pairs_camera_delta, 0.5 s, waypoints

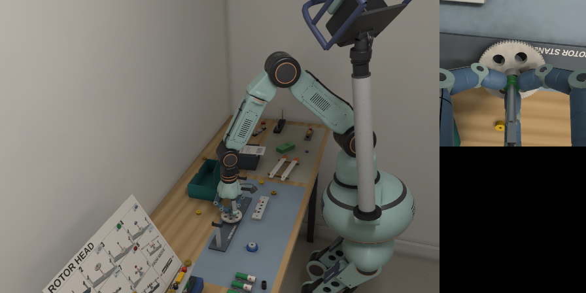R 43 250 1599, 6 87 48, -71 38 -60, 13, tips 0 -16 131, 12 7 131, -12 7 130. Base. Camera 1040, -6 -87 -48

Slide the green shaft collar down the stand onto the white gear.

position x=-3 y=-39 z=-21 rotation rx=+0.0 ry=+0.4 rz=+0.2 grip=+9 thumb thumb_x=+0 thumb_y=-4 thumb_z=+0 index index_x=+5 index_y=+3 index_z=+1 middle middle_x=-4 middle_y=+2 middle_z=+0
